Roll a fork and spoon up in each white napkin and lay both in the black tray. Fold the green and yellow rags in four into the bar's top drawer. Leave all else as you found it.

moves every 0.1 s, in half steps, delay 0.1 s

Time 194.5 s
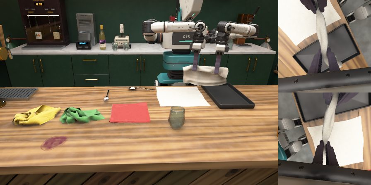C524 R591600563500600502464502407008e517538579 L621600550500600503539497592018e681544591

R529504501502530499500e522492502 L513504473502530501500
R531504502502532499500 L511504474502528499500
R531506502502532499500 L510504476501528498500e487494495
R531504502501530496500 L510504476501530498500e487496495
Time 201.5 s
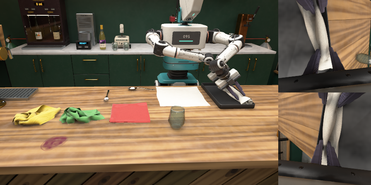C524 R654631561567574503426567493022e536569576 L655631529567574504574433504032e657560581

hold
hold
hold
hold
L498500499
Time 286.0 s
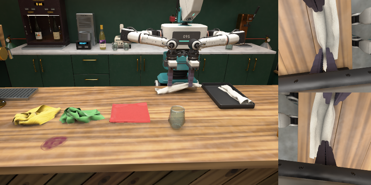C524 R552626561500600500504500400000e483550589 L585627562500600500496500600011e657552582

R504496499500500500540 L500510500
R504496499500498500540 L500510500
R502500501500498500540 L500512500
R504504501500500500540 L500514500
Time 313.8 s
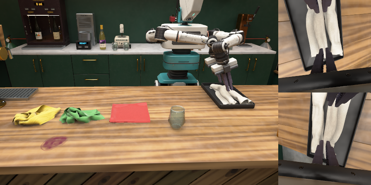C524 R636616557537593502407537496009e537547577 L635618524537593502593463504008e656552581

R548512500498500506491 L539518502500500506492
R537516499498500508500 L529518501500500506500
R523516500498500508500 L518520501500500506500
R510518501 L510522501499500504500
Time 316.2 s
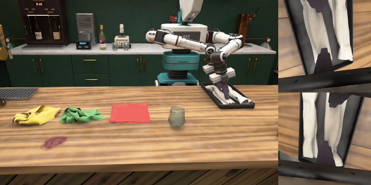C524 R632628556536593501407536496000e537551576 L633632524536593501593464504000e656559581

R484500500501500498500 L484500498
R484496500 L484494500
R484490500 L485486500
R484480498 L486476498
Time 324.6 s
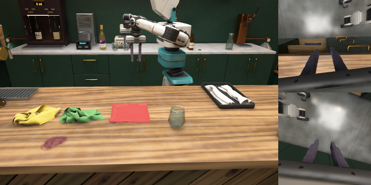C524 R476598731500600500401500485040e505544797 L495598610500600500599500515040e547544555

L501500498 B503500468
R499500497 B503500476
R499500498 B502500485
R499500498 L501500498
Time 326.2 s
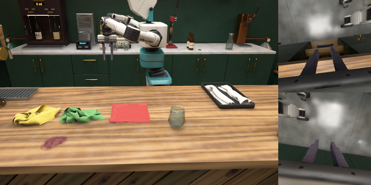C524 R435598738500600500400500494040e475544802 L442598615500600500600500505040e491544557

B568500501
B570500500
B570500500
B569500501
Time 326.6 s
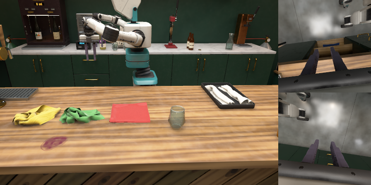C524 R404598735500600500400500494040e444544800 L411598613500600500600500505040e460544555

B567500501
B565500500
B562500500
B559500500
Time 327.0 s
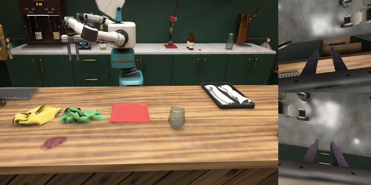C524 R374598733500600500400500494040e414544798 L382598611500600500600500506040e430544553

B554500500
B548500501
B542500501
B536500500
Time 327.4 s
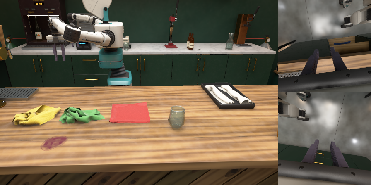C524 R351598732500600500400500493040e389544796 L358598610500600500600500506040e406544551

B530500500
B523500500
B515500500
B507500500
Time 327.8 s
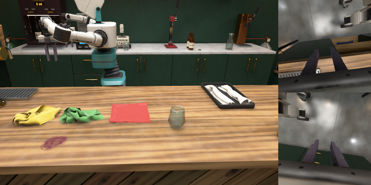C524 R338598731500600500400500494040e376544795 L346599609500600500600500506040e393544550

B502500502
B501500508
B503500517
B506500526
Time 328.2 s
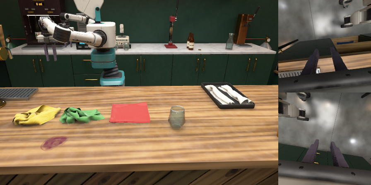C524 R337598729500600500400500492040e372544794 L346598607500600500600500507040e392544550

B508500534
L501500498 B510500542
B511501549
R499500497 B513501555
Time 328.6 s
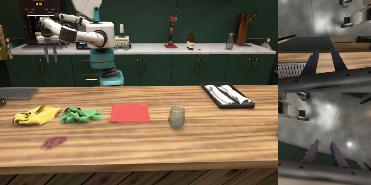C524 R327598717500600500402500480040e358544787 L351598597500600500598500519040e402544545

B514501560
B515501566
B515501571
L501500498500498500500 B516501574
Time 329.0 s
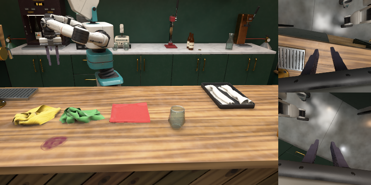C524 R315598693500600500408500462040e332544769 L362598580500600500593500537040e421544540

B517501577
B517501579
B517501580
R501500499 B518501580
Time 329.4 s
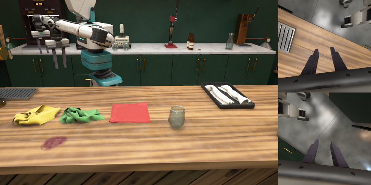C524 R307598662500600500419500441040e306544740 L380598564500600500580500559040e447544539

B518501579
L500502500 B517501578
B516502575
B516502571
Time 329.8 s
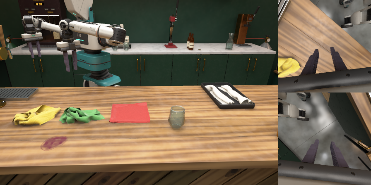C524 R307598629500600500436500423040e287544704 L401599552500600500564500577040e472544544

B515501567
B514500562
B512500556
B511501550
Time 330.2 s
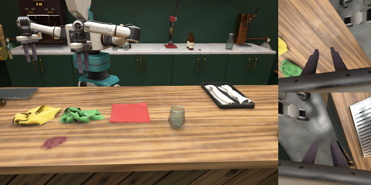C524 R313598603500600500453500412040e278544671 L421599546500600500547500588040e493544553

R501498502 B509501543
B508500536
R498500502 L498498500 B506500528
B504500519
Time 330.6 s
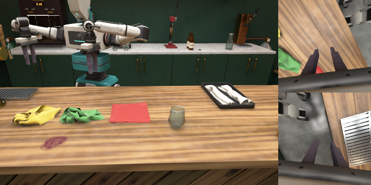C524 R319598588500600500465500406040e276544649 L434599544500600500535500594040e505544561

L498500500 B502500510
R498500502
B501500501
B501500502
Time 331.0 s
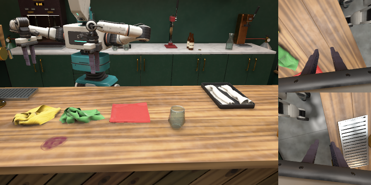C524 R321598585500600500467500406040e276544643 L436598544500600500533500595040e508544563

B501500504
B501500506
L500500500500502500500 B502500508
B502500509
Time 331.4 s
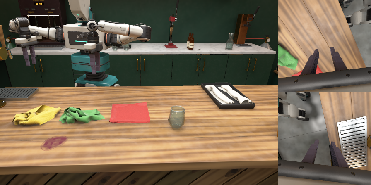C524 R322598583500600500469500405040e276544641 L438598544500600500531500595040e509544564

B502500510
B502500511
B503500512
B503500513
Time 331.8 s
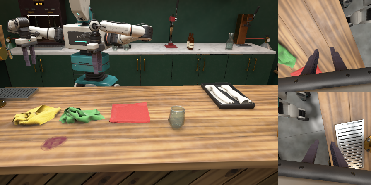C524 R324598579500600500472500404040e276544636 L441598544500600500529500596040e511544566

B503500514
B503500514
B503500515
B504500516
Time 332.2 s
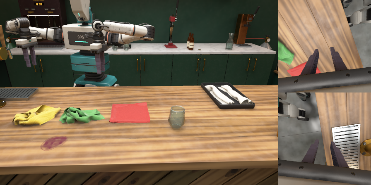C524 R327598574500600500476500403040e276544629 L445598544500600500525500597040e514544569

B504500517
B504500517
B504500517
B504500517
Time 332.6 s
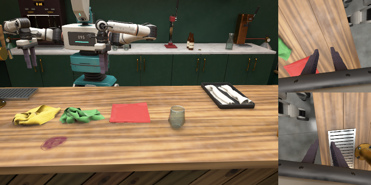C524 R330598568500600500481500402040e277544621 L451598545500600500520500598040e518544573

B503500517
B503500517
B504500517
B504500517
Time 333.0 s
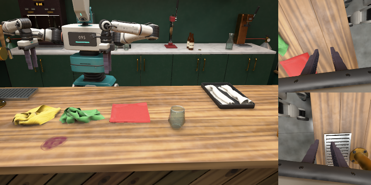C524 R335598563500600500486500401040e279544612 L456598546500600500514500599040e522544578

B504500516
B503500515
B503500514
B503500513
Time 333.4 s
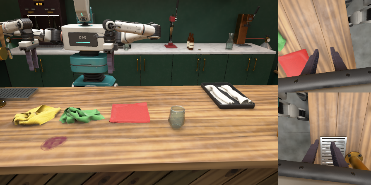C524 R339598558500600500491500400040e281544604 L461598546500600500510500600040e525544582

B503500512
B502500511
B502500510
B502500508
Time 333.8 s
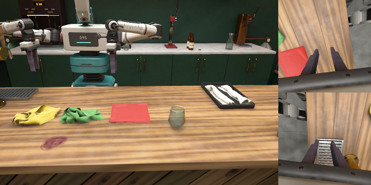C524 R342598554500600500495500400040e282544598 L464599547500600500506500600040e527544585

B502500507
B501500506
B501500504
B501500503
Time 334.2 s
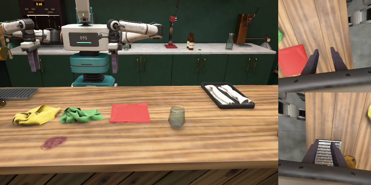C524 R344598552500600500497500400040e283544595 L466599548500600500504500600040e529544587

hold
hold
hold
hold
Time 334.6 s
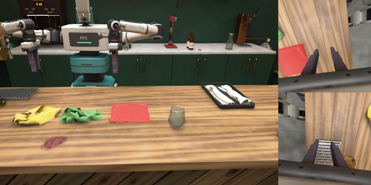C524 R344598551500600500497500400040e284544594 L467598548500600500504500600040e529544588

hold
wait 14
E490494
E470485
E453476
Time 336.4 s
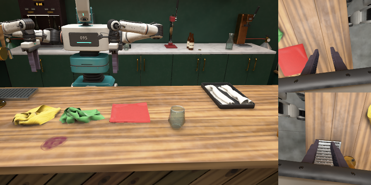C524 R344598551500600500497500400040e284544594 L467598548500600500504500600040e529544588

E452476
hold
hold
hold
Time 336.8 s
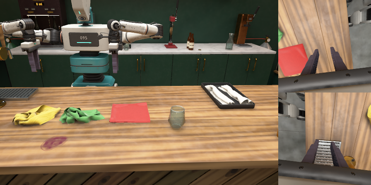C524 R344598552500600500497500400040e284544594 L467598548500600500504500600040e529544588

hold
hold
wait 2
R504500488496488500500 L500500490496510500500
R507500474494474500497 L499500480494522500500
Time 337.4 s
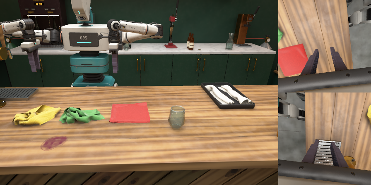C524 R344598551500600500498500400040e284544594 L467598548500600499505501600040e529544588

R511502468494470500500 L499502474494526498500
R513504468492470500500 L499504472492526498497
R515504468490472500500 L499502472492524500500
R517502466490472500500 L499502472492524500500
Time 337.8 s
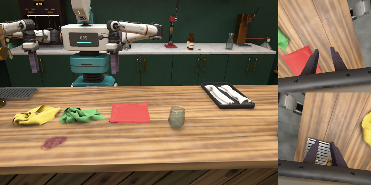C524 R347599544500600494521494402037e286544591 L466599542500600494524506597040e528545586

R519504463492470500500 L497504468492526500500
R521506461492470500500 L495506466492526500500
R523506459492472500497 L495504466492524500500
R525504459492472500500e519496479 L495504466492524500500
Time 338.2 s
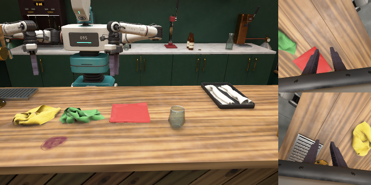C524 R351600536502599488542489410037e289545586 L466600535498599488542511590037e528546585

R527506459492470500500 L497506464492524498500
R525506459490470502497 L497506462492524498500
R527508457490472504500 L495506460490526496500e494498492
R529508453490472504500 L495508460488528494500e490494490
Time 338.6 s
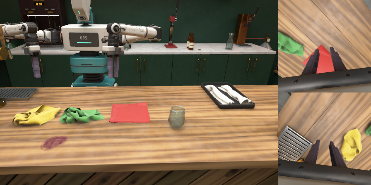C524 R357601527504598483562484423033e293545582 L465601527497598483559516580037e526547583

R533512451490470506500 L493510458488528494500
R535516451490470506500 L491512454488526494497
R539518449488470506500 L491514452488528492500
R541520447488472506497 L489516452488528492500
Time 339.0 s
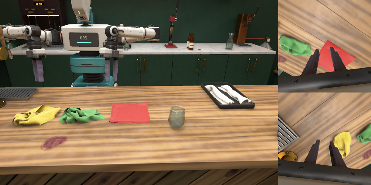C524 R365604516504597477578483440033e300546575 L463603517497597475575519564037e524547580

R545522447488472506500 L487520450488526492500
R549524445488470506500 L487522448488526492500
R550526443490470506500e549508471 L485522446488528494500
R552528441490470506500e555506471 L483522444488528494500
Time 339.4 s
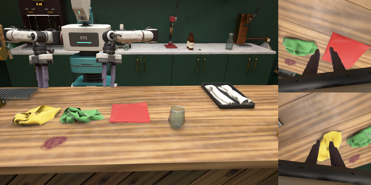C524 R375609504505595470591484461030e309549568 L460608506497594467588518544034e520549576

R556530440488472506500 L482526442488528492500
R558532438488472506500 L480526441488528492500
R560534436488470506500 L478526441488528492500
R562534434488470506497 L478528439488528494500
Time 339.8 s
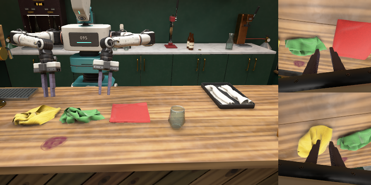C524 R387616490507593465598487484030e323551562 L456614492494592460596516523034e516552571

R564536434488470506500 L478530437488526494500e471512479
R562534438488472506497 L478528441488524494500
R537520463492484504500 L487516464492516496500
R512506488 L496504490
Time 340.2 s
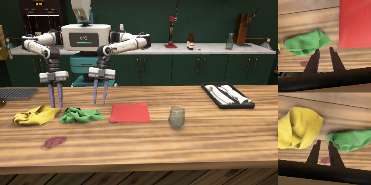C524 R401624477510591460599492506027e340558558 L451620480490589455599512502034e509556566

R500498498 L500498500
hold
hold
hold
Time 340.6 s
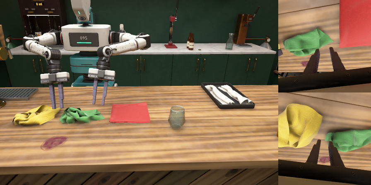C524 R401624476510591459599492506027e342559557 L451620479490588454599512501034e508556566

hold
R498512492502500500500
R498526482504500502500
R500530482504500502500
R502526488504500502500 L500500500
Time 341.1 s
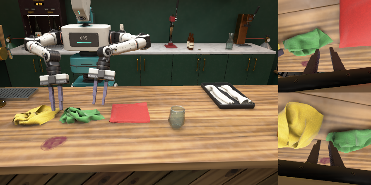C524 R401627474510591460599492506027e345561557 L451620479490588454599512502034e508556566

R500522494
R502520496
R500518494
R502516498
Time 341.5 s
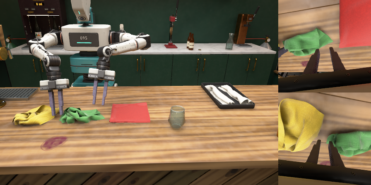C524 R401632472509592462600493506027e349564557 L451620479490588454599512502034e508556566

R504510500
R508506500
R510504500
R512502500
